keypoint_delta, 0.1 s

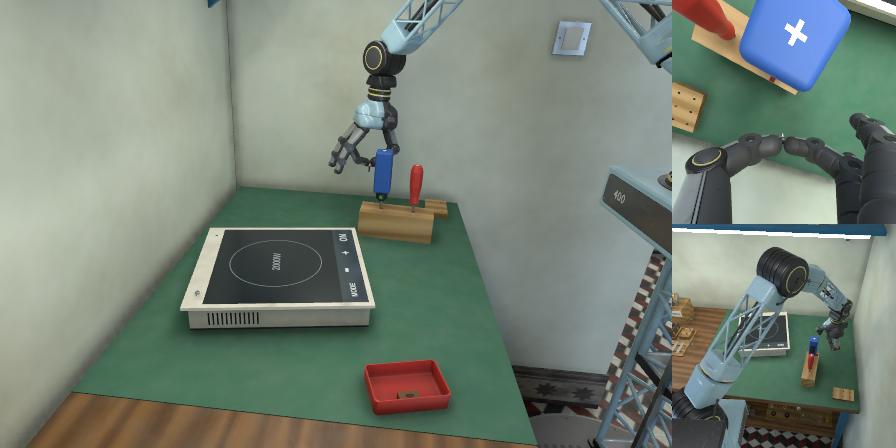R 107 399 1225, -7 100 -3, -97 -8 -25, 1, tips 0 -15 158, 30 94 176, 0 10 160, -30 94 176. Base. Camera 557, 2 43 90, 100 -4 0

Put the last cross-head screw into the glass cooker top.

R453505464493500499503500497t500504498i500500500m500494497r500500500 B500500500
